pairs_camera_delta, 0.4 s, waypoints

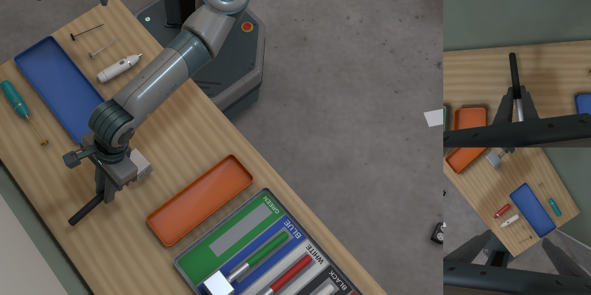R -312 -317 1090, 1 39 92, -99 -9 5, 128. L -263 104 1185, -23 57 79, -69 -67 29, 17. Camera 1184, -1 -39 -92

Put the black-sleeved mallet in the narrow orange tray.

R: position x=+0 y=+0 z=+0 rotation rx=-0.1 ry=-0.1 rz=+0.0 | L: position x=+35 y=-8 z=-17 rotation rx=+0.1 ry=+0.8 rz=+0.2 grip=-17
